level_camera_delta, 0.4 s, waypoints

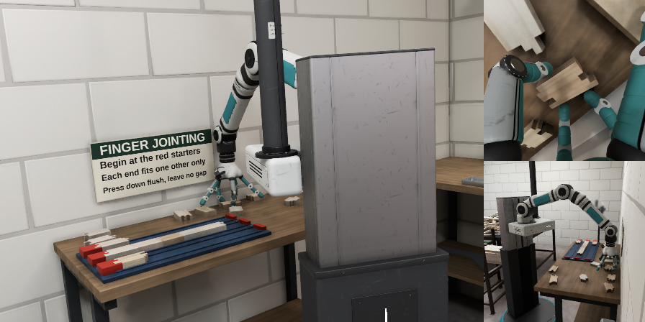R -73 413 1695, 0 100 0, -27 0 96, 59, tips 0 -38 146, 113 -36 129, 22 30 147, -21 30 147, -111 -36 131. Base. Camera 439, -1 15 99, 100 7 0

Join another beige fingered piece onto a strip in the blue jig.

R499505500500500500473t500506500i499500501m496494500r504494499l499499499 B500500500
